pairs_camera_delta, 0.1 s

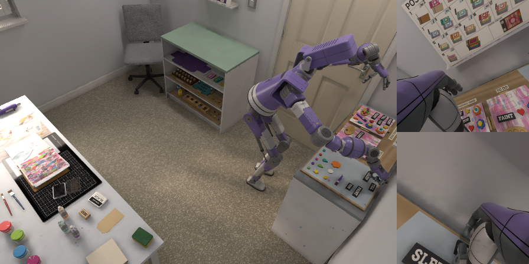R 1040 291 1675, 1 71 70, 72 49 -50, 6, tips 17 32 107, 18 63 108, 6 43 74, -10 40 66. L 1075 -289 1743, -1 69 72, -84 -39 37, 96, tips 15 12 123, 21 -106 124, 4 -106 125, -13 -107 122. Base. Camera 1440, 1 -70 -72

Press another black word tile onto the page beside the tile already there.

R: position x=-16 y=+11 z=-8 rotation rx=-1.5 ry=+1.4 rz=-1.4 grip=+13 thumb thumb_x=-1 thumb_y=-9 thumb_z=+1 index index_x=-1 index_y=+9 index_z=+0 middle middle_x=+0 middle_y=+0 middle_z=+0 ring ring_x=+0 ring_y=+0 ring_z=+0 | L: position x=+0 y=+0 z=+0 | base forward=+0 left=+0 turn_left=+0.0
